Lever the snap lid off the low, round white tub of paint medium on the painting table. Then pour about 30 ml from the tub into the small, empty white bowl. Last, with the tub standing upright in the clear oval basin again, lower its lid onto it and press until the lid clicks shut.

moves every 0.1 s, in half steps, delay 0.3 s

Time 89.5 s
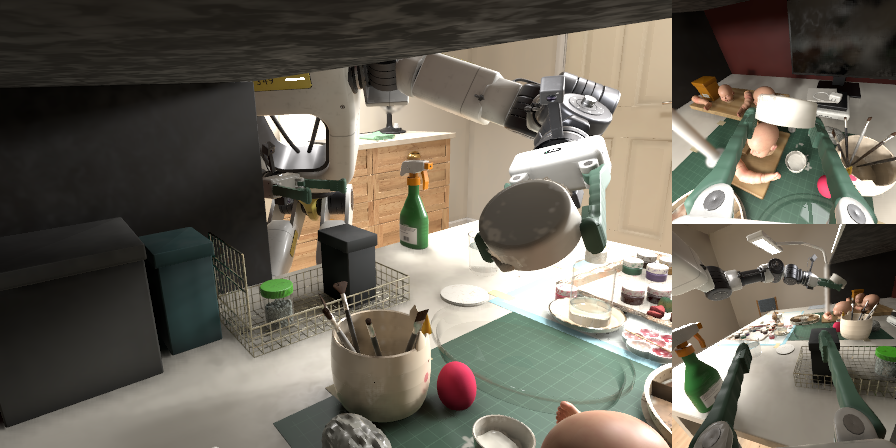C516 R493547490577500436436500423106e361556524 L545534349449533421425527560082e603511485

hold
hold
hold
hold
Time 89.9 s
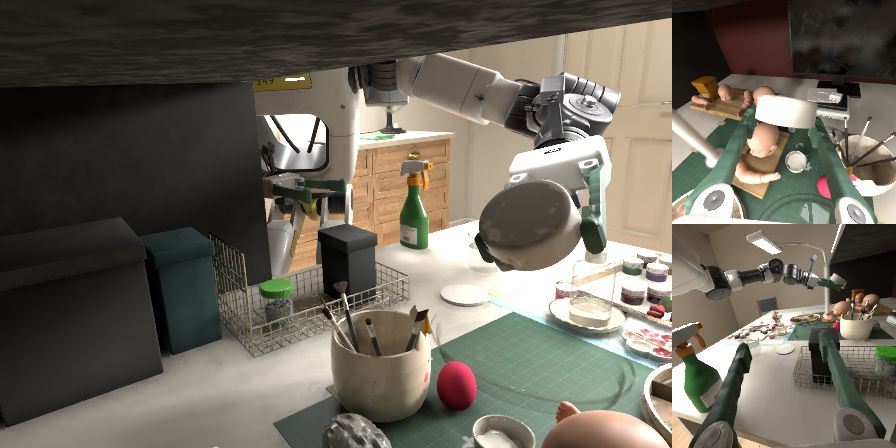C516 R493547490577500436436500423106e361556524 L545534349449533421425527560082e603511485

hold
hold
hold
hold
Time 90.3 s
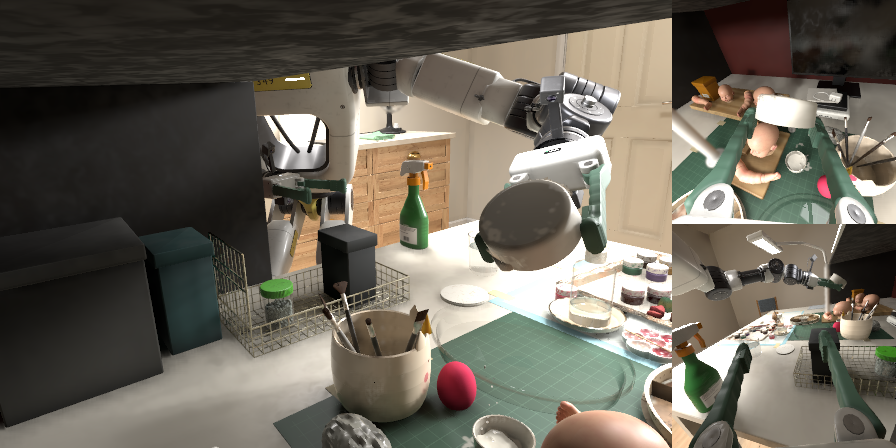C516 R493547490577500436436500423106e361556524 L545534349449533421425527560082e603511485

hold
L495498496511502478500e482484472
L491496492523504454500e458466441
L490492494527508447500e441452421
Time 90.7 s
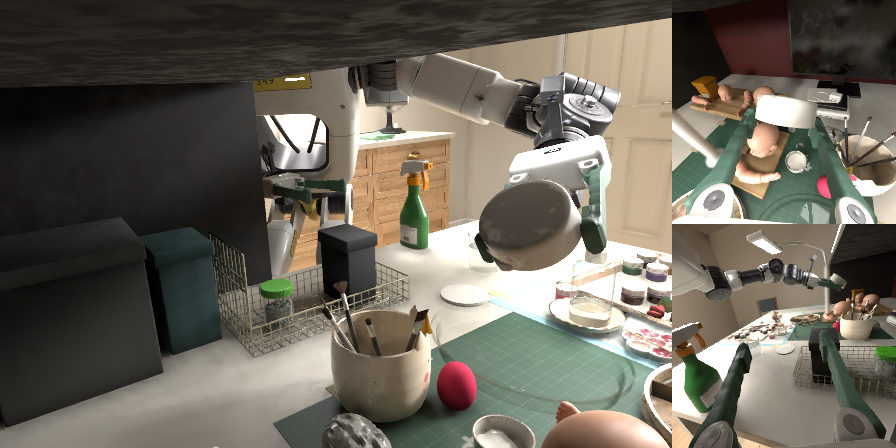C516 R493547490577500436436500423106e361556524 L545534349449533421425527560082e603511485

L490494497523516448500e429452419
L490494497521522450500e422438421
L491566495518518463500
L495676496515510479500
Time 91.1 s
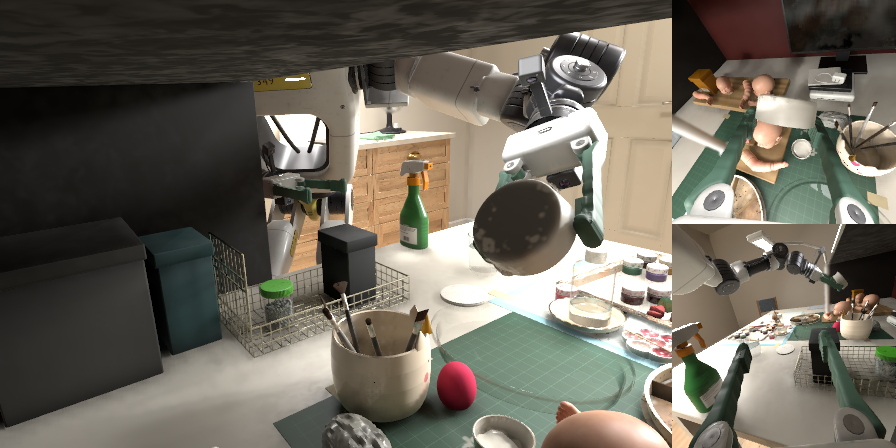C516 R493547490577500436436500423106e361557524 L543534348459557429438539568082e592504471

L498706499509504492500
L503524500500498500500
L503320503492496504500
L504298508493498502500
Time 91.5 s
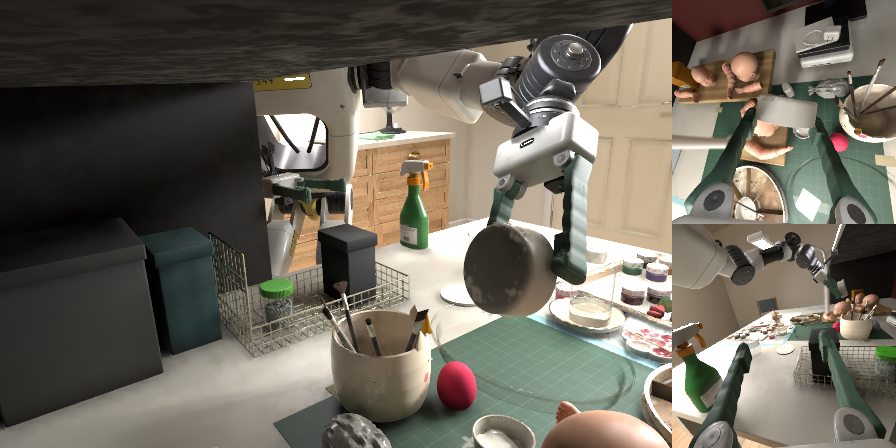C516 R493547491577500436436500423106e361556524 L541557348466575443456541580082e581507464

L499410507
L497574495504502498500
L499708489508502496500
L501690496
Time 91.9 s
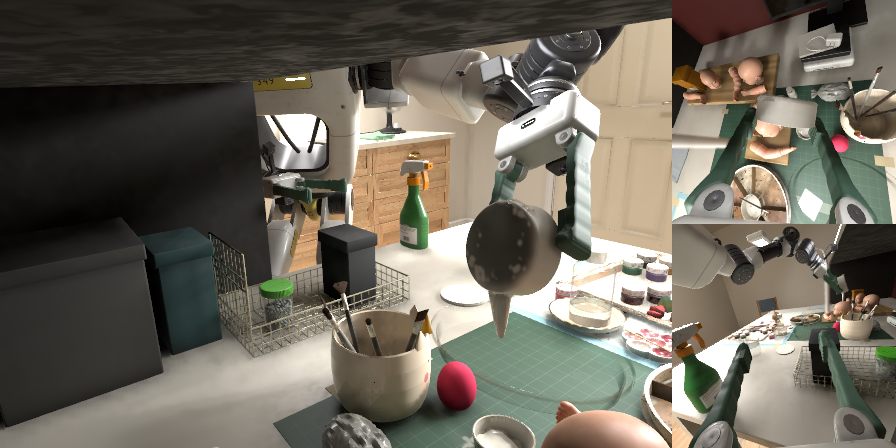C516 R493547491577500436436500423106e361556524 L542532349466571439454544577082e584496463

L502478501496498502500e513496506
L502296507492498504500e526418491
L502318510496498502500
L499444504
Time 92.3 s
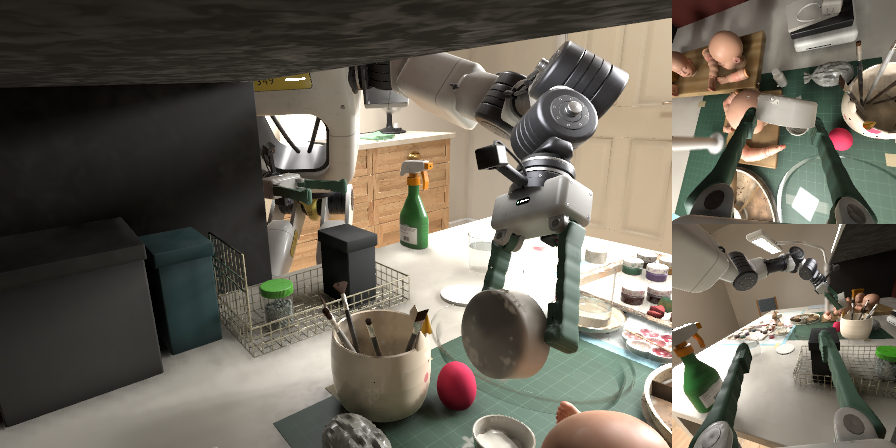C516 R493547490577500436436500423106e361556524 L542562347466574442455541579082e581508465

L498606493506502500500
L501726490510504498500
L501654496504502498500
L500432503494498500500
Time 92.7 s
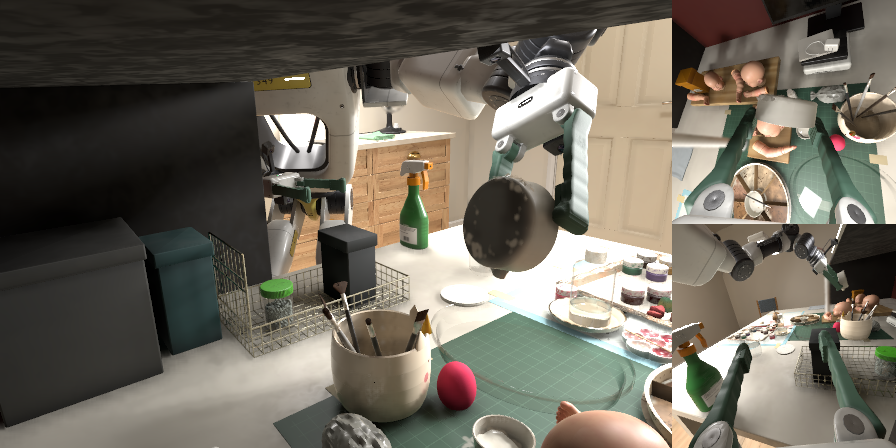C516 R493547491577500436436500423106e361556524 L541535348466572439454544577082e583499463

L504286508492496501500
L502340510497498500500
L499476502
L498636493506502500500
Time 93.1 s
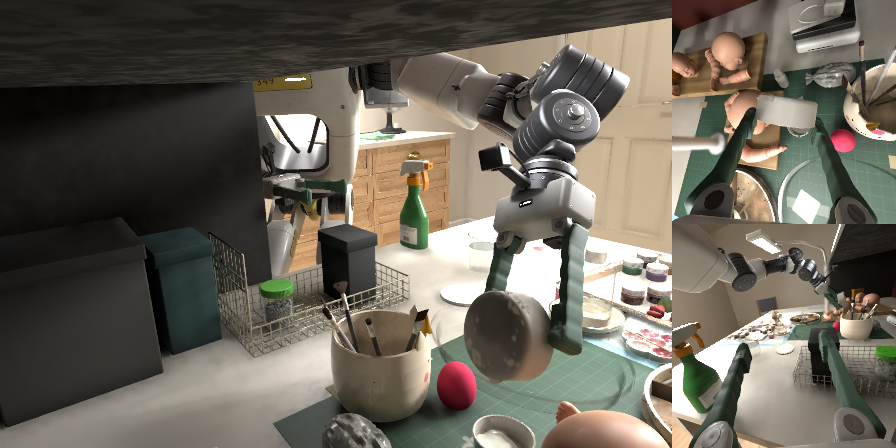C516 R493547490577500436436500423106e361556524 L542553347466573440454543578082e583505465

L501736493510502498500
L501616498503502500500
L500388503494498500500e523456501
L504282508492496501500e527410489
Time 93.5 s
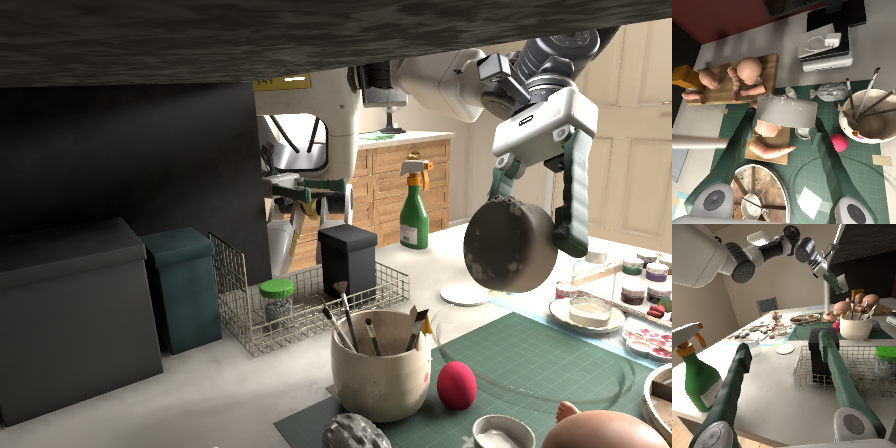C516 R493547490577500436436500423106e361556524 L542544348466573441455543578082e583501464

L501362511e507440488
L497508500503502500500
L498664490508504499500
L499732492510502498500
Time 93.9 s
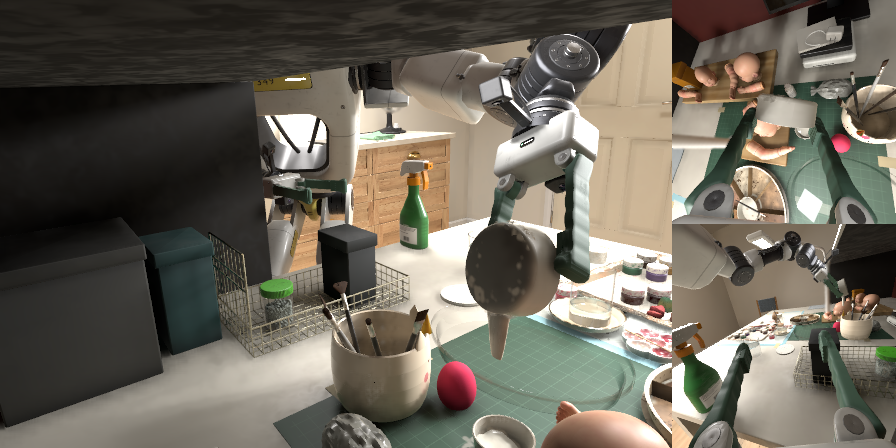C516 R493547491577500436436500423106e361556524 L542533348467571438453545576082e585496464

L500574500500500500500
L502348504493498502500
L505288510493498502500
L499388510
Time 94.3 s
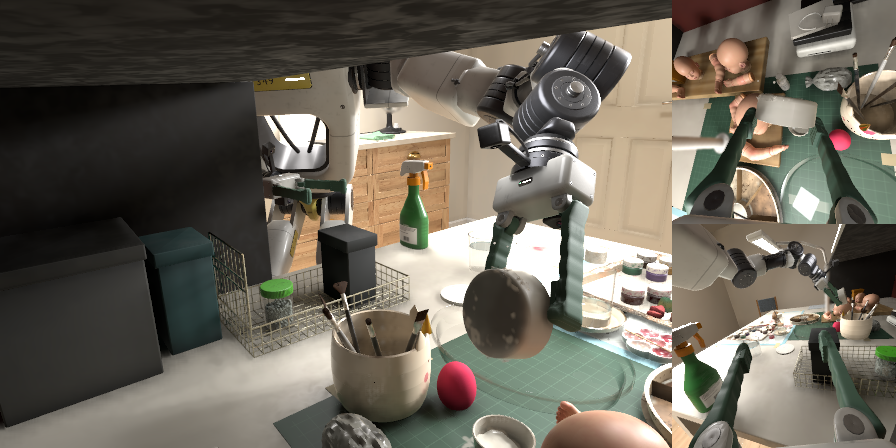C516 R493547490577500436436500423106e361556524 L541560347466575443455541580082e581506464

L497544497503500500500
L499686489507502498500
L500714494507502498500
L502526501500500500500
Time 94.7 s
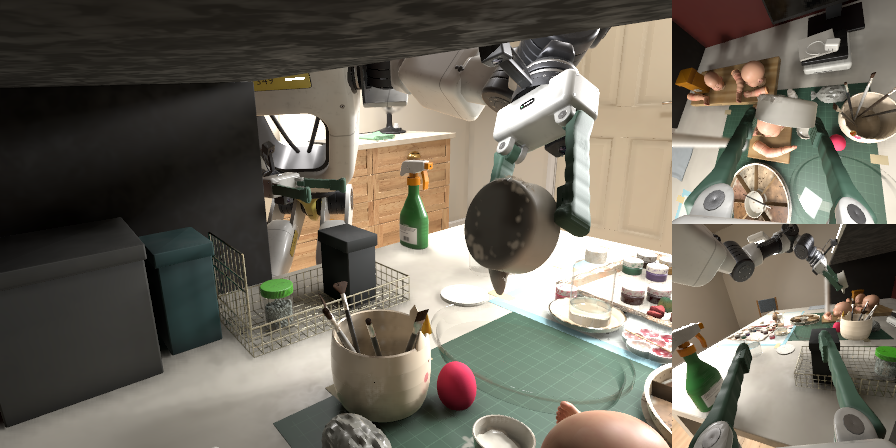C516 R493547491577500436436500423106e361556524 L542532349466571439454544577082e584496463

L502318504493498502500
L504298508494498500500e517416489
L499414507e507456495
L498576496503502500500
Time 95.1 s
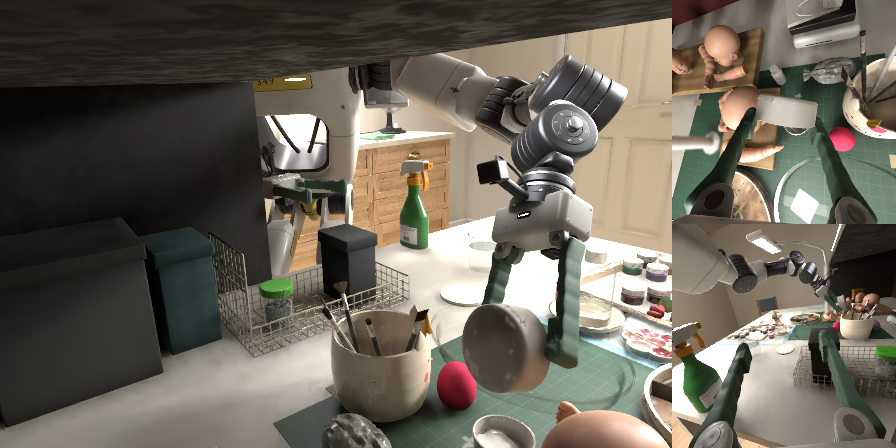C516 R493547490577500436436500423106e361556524 L542552347466573440454543578082e584502464

L498708490508502499500
L498688496507502498500
L502480501497498500500
L503298505490496502500
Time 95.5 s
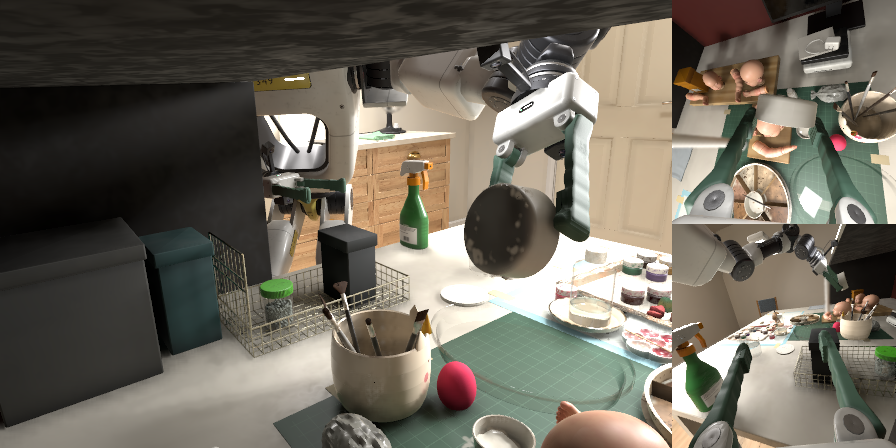C516 R493547490577500436436500423106e361556524 L542545348466573441455542579082e582503464

L502318510
L499444504
L498608493506502500500
L499728492510504498500
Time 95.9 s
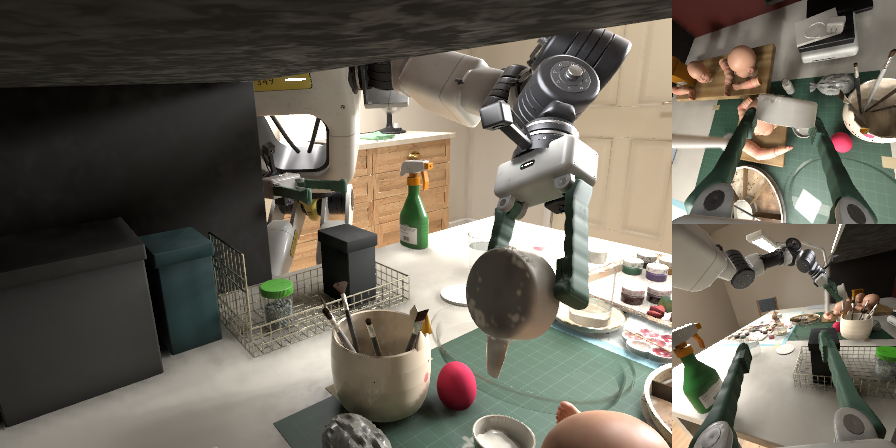C516 R493547490577500436436500423106e361556524 L542535348466571438453545576082e584497463

L500654497504502498500
L500430503494498500500
L502286507493496502500
L502340510497498500500e510428488
